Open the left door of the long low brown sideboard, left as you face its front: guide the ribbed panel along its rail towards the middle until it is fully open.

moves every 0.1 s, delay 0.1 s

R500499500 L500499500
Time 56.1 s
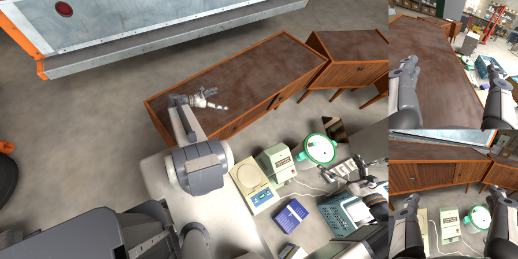C562 R657672304489535593596478519126t500425646i512574647m488574647e641644241 L537677393595521524529479407126t500575645i512426647m488426647e485651357

L505499504500499501500
L512500511499496502500
L521501520498493503500
L529502526498491504500
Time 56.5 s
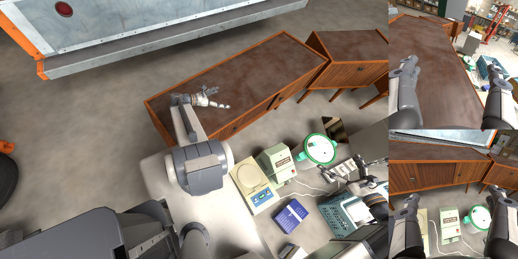C562 R657672304489535593596478519126t500425646i512574647m488574647e641644241 L540677396593523527532478408126t500575645i512426647m488426647e487651357

L537503529499489505500
L542503530499487505500
L546501529499486505500
L549500526499485505500
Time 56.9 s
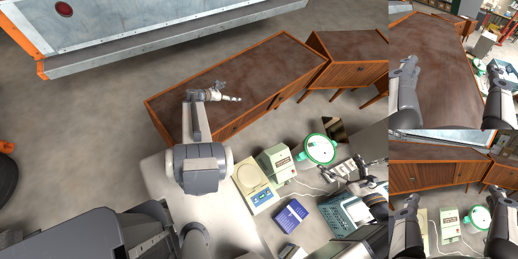C562 R657672304489535593596478519126t500425646i512574647m488574647e641643241 L555679408586530541548479415126t500575645i512426647m488426647e501649361

L551499520499484505500
L552498514499483505500
L552496507500482504500
L550496501500482503500
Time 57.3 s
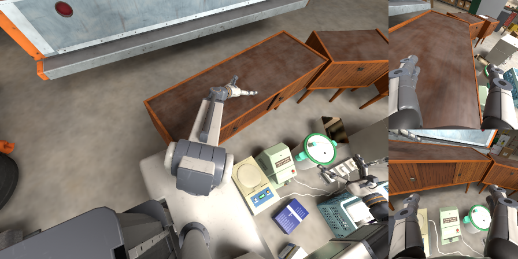C562 R657672304489535593596478519126t500425646i512574647m488574647e641643241 L576679416573537558566482428126t500575645i512426647m488426647e522646360

L547497493499482503500
L544497486499483503500
L539497478499483503500
L533499472499482503500
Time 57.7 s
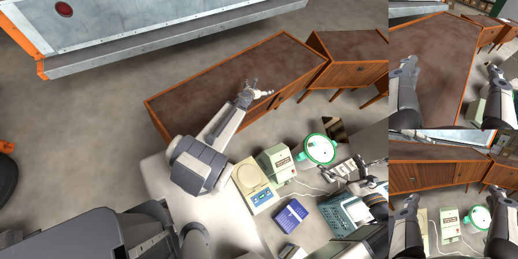C562 R657672304489535593596478519126t500425646i512574647m488574647e641643241 L594679413555540573583485446126t500575645i512426647m488426647e545644351

L527501465498482503500
L522503459498482503500
L514507454497482503500
L508510451497482504500
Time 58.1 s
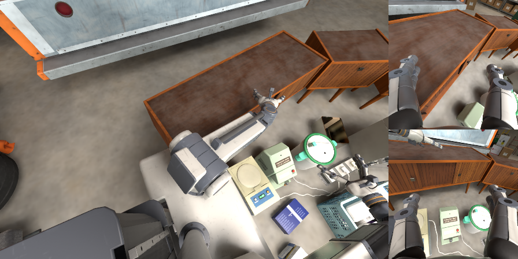C562 R657672304489535593596478519126t500425646i512574647m488574647e641643241 L605680399533544583594487469126t500575645i512426647m488426647e564643336

L500513450497482505500
L494516449497481505500
L487521452496481505500
L482525457496482505500
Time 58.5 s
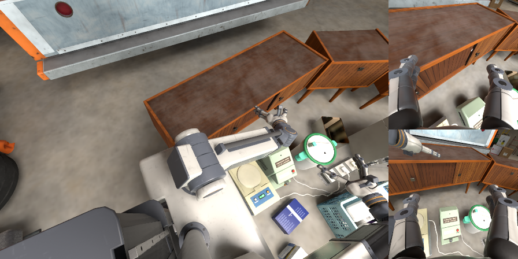C562 R657672304489535593596478519126t500425646i512574647m488574647e641644241 L604686378508549587600492495126t500575645i512426647m488426647e576645319

L478531465495482505500
L474537474495482504500
L473540485495484503500
L475539494495486501500
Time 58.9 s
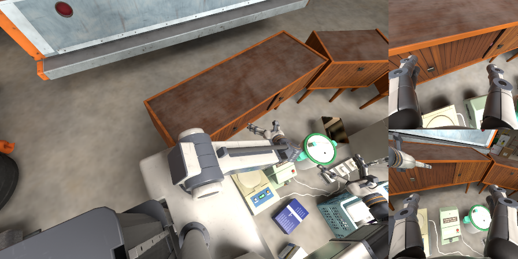C562 R657672304489535593596478519126t500425646i512574647m488574647e641644241 L594700364484554583598499519126t500575645i512426647m488426647e582653309

L479533500495489500500
L484526502496492499500
L490516502497495499500
L495507502
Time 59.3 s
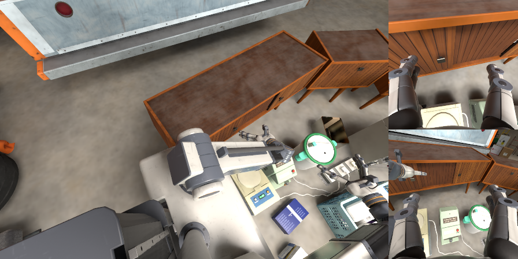C562 R657672304489535593596478519126t500425646i512574647m488574647e641644241 L586713364473558577594500533126t500575645i512426647m488426647e582663311

hold
L500499500
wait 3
L500498500
hold
L499498500
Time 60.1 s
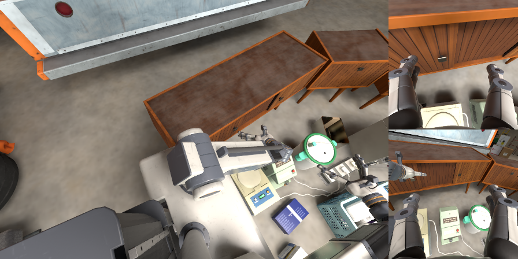C562 R657672304489535593596478519126t500425646i512574647m488574647e641644241 L586714364473559576594500534126t500575645i512426647m488426647e582664312

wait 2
R499499499
R499504499e500505500 L500504499e500505499
R499512500e500513500 L500512499e501513499
R500520500e500522500 L500521500e500522500
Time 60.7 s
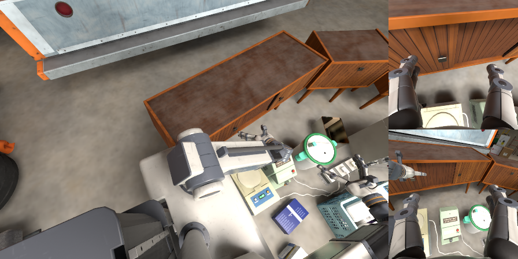C562 R657673304489535593596478519126t500425646i512574647m488574647e640644241 L586714364473559576594500534126t500575645i512426647m488426647e582664312

R500525500e500526500 L500526500e500527501
R500527500e500527500 L499527500e500528500
R499524500e500525500 L499524500e500525500
R499523500e500524500 L499522500e500523500
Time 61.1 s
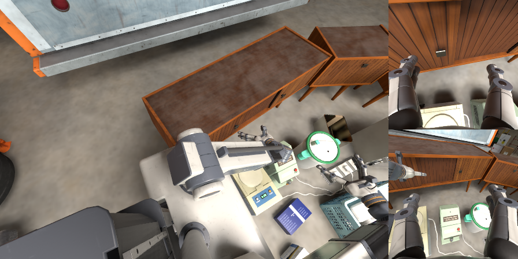C563 R654674299489535593596478519126t500425646i512574647m488574647e638645236 L583715359473559576594500534126t500575645i512426647m488426647e579665307

R499520500e500522500 L500520500e500521500
R500515500e500517500 L500515500e500517500
hold
hold
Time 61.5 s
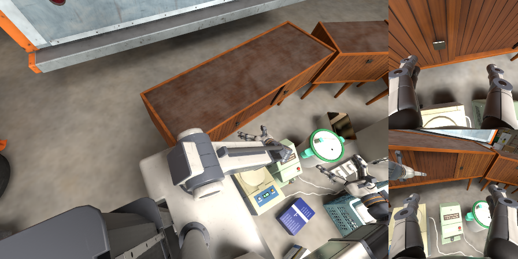C563 R654674298489535593596478520126t500425646i512574647m488574647e637645235 L582715358472559576594500534126t500575645i512426647m488426647e579665306

R499498499
hold
hold
L497504508
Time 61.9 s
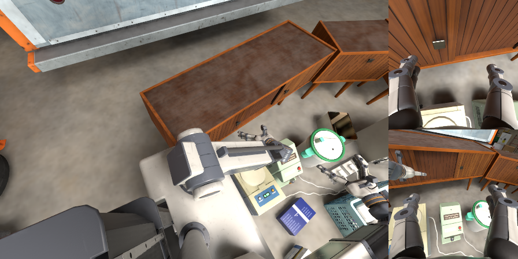C563 R657673299489535593596478519126t500425646i512574647m488574647e640644236 L585714359473559576594500534126t500575645i512426647m488426647e582664307

L494508517
L492511522
L492511522
L493510520
